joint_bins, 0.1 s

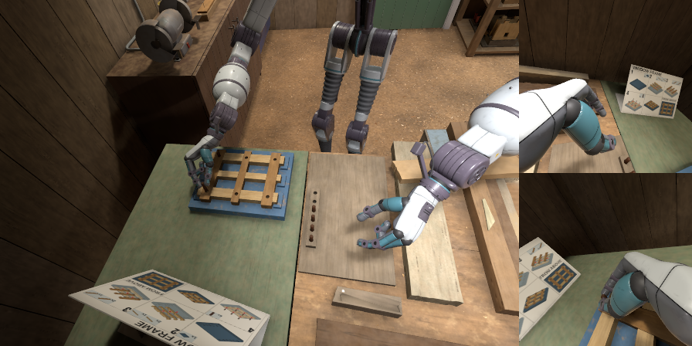R joints 32 28 -35 83 -7 -38 123, 825 -206 102, 62 56 -55, 61 -78 -10, 0, tips 21 44 153, 24 71 155, 9 56 79. L joints 56 61 -65 88 62 -17 72, 783 348 221, 28 -68 -68, -92 -39 2, 28, tips 22 -24 153, 22 -92 155, 9 -55 93. Torso joints 552. Camera 1134 376 892, -44 -42 -79, -55 82 -13

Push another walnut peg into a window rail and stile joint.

128 128 128 127 127 129 128 0 128 128 128 128 128 128 128 128 128 128 128 128 128 128 128 128 61 128 128 128 128 128 128 128 128 128 128
